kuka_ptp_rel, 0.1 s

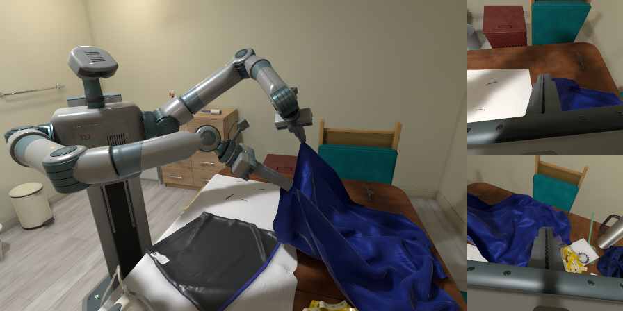R joints 92 -17 -82 63 -114 44 27, 662 438 1091, 39 74 -55, 88 -47 0, 2. L joints -14 124 1 103 87 -100 -29, 403 717 1109, -32 63 -71, 75 63 22, 2. Torso joints 658. Camera 1193 14 1446, -83 41 -36, 46 89 -4

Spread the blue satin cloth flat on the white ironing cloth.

R: PTP_REL {A1 0.01, A2 -0.04, A3 0.19, A4 -0.06, A5 0.00, A6 0.14, A7 -0.11}
R: GRIP(0.0)
L: PTP_REL {A1 0.08, A2 -0.02, A3 0.02, A4 -0.01, A5 -0.01, A6 -0.08, A7 -0.06}
L: GRIP(0.3)
SET_torso({t1 9.9})
